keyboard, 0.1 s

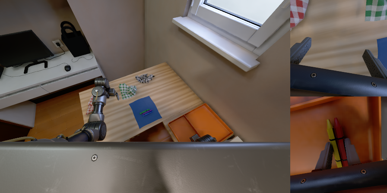R 362 796 78, 12 99 6, 46 0 -89, 27. L -291 715 423, 0 100 0, 100 0 0, 110. Base. Head 0 58. Camera 829, 0 85 53, 100 0 0

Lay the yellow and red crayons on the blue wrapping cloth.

R> a1 r7 w3 x2
